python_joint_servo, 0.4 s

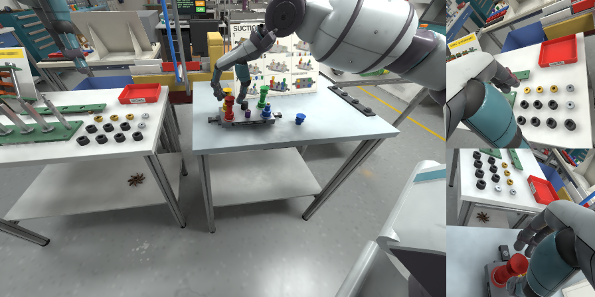R joints 112 86 -61 123 89 -67 14, 623 -386 118, 0 0 -100, 91 41 0, 45, tips 21 25 153, 34 90 154, 9 90 154. L joints 138 24 -74 99 68 -98 70, 768 -45 265, 0 0 -100, -100 0 0, 119, tips 22 14 152, 30 -130 154, 6 -130 154. Torso joints 288. Base. Camera 239 -51 379, 55 -44 -71, -62 -78 0
right.servo_j([1.950, 1.503, -1.066, 2.147, 1.553, -1.164, 0.244])
right.gripper.move(0.045)
right.move_thumb(0.021, 0.025, 0.153)
right.move_index(0.034, 0.090, 0.154)
right.move_middle(0.009, 0.090, 0.154)
left.servo_j([2.404, 0.424, -1.291, 1.725, 1.190, -1.713, 1.218])
left.gripper.move(0.119)
left.move_thumb(0.022, 0.014, 0.152)
left.move_index(0.030, -0.130, 0.154)
left.move_middle(0.006, -0.130, 0.154)
torso.move(0.288)
base.move(0.000, 0.000, 0.000)

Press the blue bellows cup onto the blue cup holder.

right.servo_j([1.964, 1.610, -1.018, 2.159, 1.616, -1.197, 0.238])
right.move_index(0.034, 0.091, 0.154)
left.servo_j([2.405, 0.423, -1.290, 1.727, 1.190, -1.714, 1.219])
